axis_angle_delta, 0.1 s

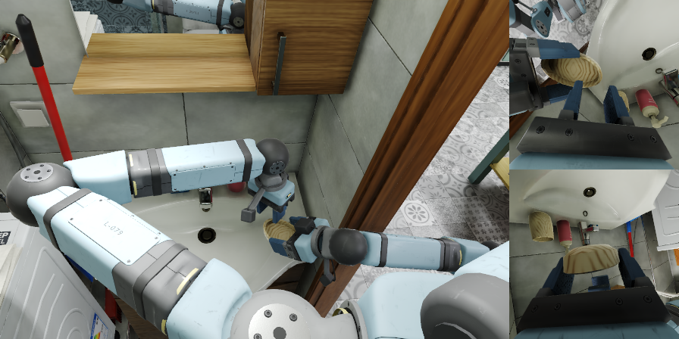R 381 244 1060, 43 66 -61, -83 56 3, 72. L 414 289 1106, -6 -12 -99, 55 82 -13, 37. Camera -58 328 1780, 66 1 -75, 10 -99 7

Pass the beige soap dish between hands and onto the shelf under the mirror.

right position: 0.0 0.0 0.0; rotation: 0.17 -0.35 -0.92 0.1; gripper: 6.2
left position: -0.2 0.0 -1.3; rotation: -0.92 -0.21 0.34 0.7
